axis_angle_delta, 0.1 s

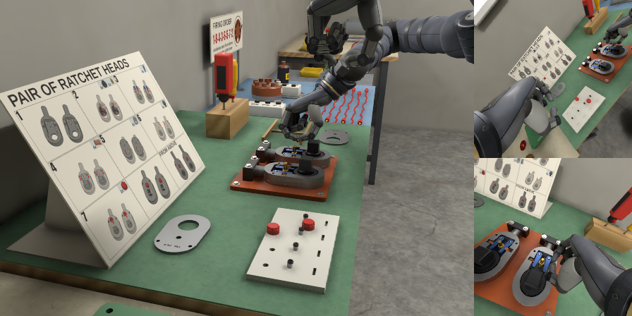R 470 -257 50, 15 31 -94, 94 -35 3, 0, tips 18 36 106, 19 55 108, 6 45 65, -10 42 58, -22 41 53. L 502 160 303, -1 0 -100, -76 65 0, 5, tips 18 -33 106, 18 -62 108, 7 -44 74, -10 -40 66, -22 -39 59. Base. Camera 681 778 422, -6 -93 -37, -100 6 0

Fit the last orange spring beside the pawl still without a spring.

right position: 0.0 0.1 -1.0; rotation: 0.03 0.39 0.92 0.1; thumb: 0.0 0.3 -0.1; index: 0.1 -0.4 -0.2; middle: 0.0 -0.1 0.2; ring: 0.0 0.0 0.2; little: 0.1 -0.1 0.1
left position: 0.0 0.0 0.0; gripper: 0.5; thumb: 0.0 0.1 0.0; index: 0.0 0.0 0.0; middle: 0.0 0.0 0.0; ring: 0.0 0.0 0.0; little: 0.0 0.0 0.0
base: 0.0 0.0 0.0
